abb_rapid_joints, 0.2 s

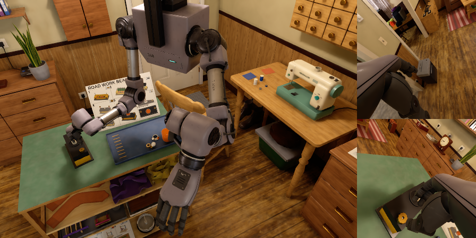R joints 7 -5 88 -42 -93 85, 440 -345 161, 0 0 -100, 5 -100 0, 36, tips 15 21 124, 23 72 125, 5 72 125, -11 40 66, -27 38 60. L joints 41 28 99 29 -102 4, 592 425 470, 0 0 -100, -100 0 0, 96, tips 15 12 123, 26 -105 124, 5 -106 125, -16 -106 122, -40 -102 103. Torso joints 735. Base. Camera 840 642 1050, -61 -46 -65, -57 82 -5
T_ROB_R: MoveAbsJ [7.1,-4.7,88.1,-41.6,-92.5,84.8], vmax, fine, tool0;
T_ROB_R: g_MoveTo 36.0;
T_ROB_R: Set_thumb [15.0,21.5,124.4];
T_ROB_R: Set_index [22.8,72.4,125.3];
T_ROB_R: Set_middle [5.0,72.5,125.0];
T_ROB_R: Set_ring [-11.3,39.7,65.8];
T_ROB_R: Set_little [-27.1,37.7,59.6];
T_ROB_L: MoveAbsJ [40.6,28.4,99.3,29.0,-101.8,4.5], vmax, fine, tool0;
T_ROB_L: g_MoveTo 96.0;
T_ROB_L: Set_thumb [15.0,12.0,123.1];
T_ROB_L: Set_index [25.9,-105.4,124.4];
T_ROB_L: Set_middle [5.0,-106.2,125.3];
T_ROB_L: Set_ring [-16.1,-106.3,121.7];
T_ROB_L: Set_little [-39.7,-102.0,103.2];
Set_torso [734.7];
Set_base [0.0,0.0,0.0];

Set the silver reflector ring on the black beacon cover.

T_ROB_R: MoveAbsJ [6.6,-4.9,88.4,-41.8,-92.5,84.8], vmax, fine, tool0;
T_ROB_R: Set_thumb [15.0,20.7,124.4];
T_ROB_R: Set_index [23.0,72.4,125.3];
T_ROB_R: Set_ring [-11.4,39.7,65.9];
T_ROB_R: Set_little [-27.3,37.7,59.7];
T_ROB_L: MoveAbsJ [40.3,28.8,99.6,29.3,-101.9,4.7], vmax, fine, tool0;
Set_base [-8.6,1.8,1.0];
